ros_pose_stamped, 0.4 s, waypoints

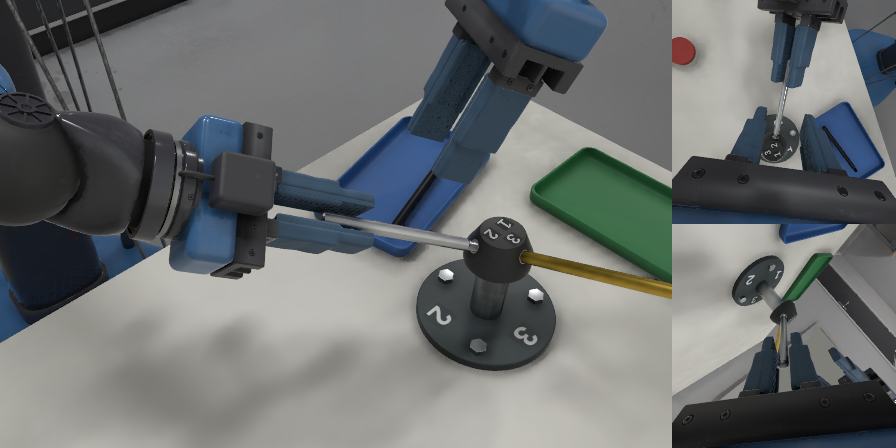R 650 63 138, 41 81 -42, -65 58 49, 18. L 675 125 195, -15 -40 -91, -90 44 -4, 40. Camera 929 -185 498, -55 46 -70, 64 77 0
right_pose: {position: {x: 0.6500, y: 0.0628, z: 0.1376}, orientation: {x: -0.220, y: 0.814, z: 0.401, w: 0.358}}
right_gripper: {position: 0.0175}
left_pose: {position: {x: 0.6755, y: 0.1250, z: 0.1946}, orientation: {x: 0.514, y: -0.830, z: 0.133, w: 0.172}}
left_gripper: {position: 0.0400}

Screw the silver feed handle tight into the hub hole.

right_pose: {position: {x: 0.6498, y: 0.0623, z: 0.1367}, orientation: {x: -0.551, y: 0.638, z: 0.205, w: 0.497}}
left_pose: {position: {x: 0.6754, y: 0.1252, z: 0.1944}, orientation: {x: 0.514, y: -0.830, z: 0.133, w: 0.172}}
